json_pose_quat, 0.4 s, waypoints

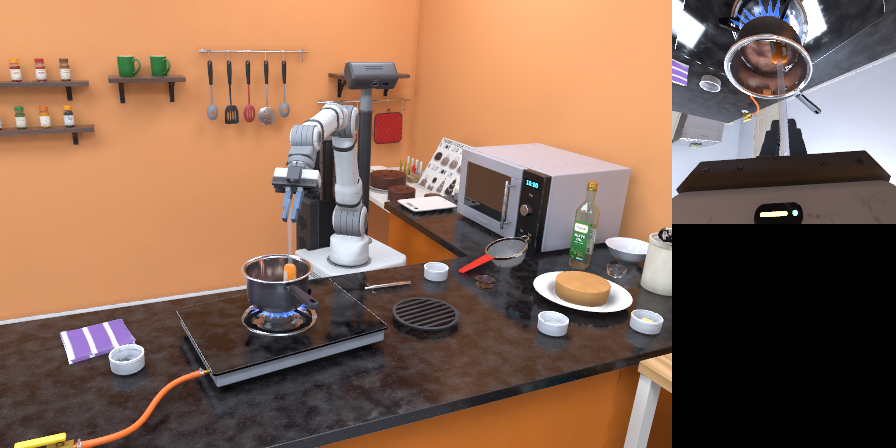R 522 -491 315, 51 -49 -71, 69 72 0, 11. Base. Camera 1650 -1088 740, -79 51 -33, 54 84 2
{"arm": {"position": [0.522, -0.491, 0.315], "rotation": [0.353, 0.345, 0.858, -0.142], "gripper": 0.011}, "base": [0.000, 0.000, 0.000]}

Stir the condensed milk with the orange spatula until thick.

{"arm": {"position": [0.495, -0.531, 0.315], "rotation": [0.351, 0.345, 0.859, -0.141], "gripper": 0.000}}
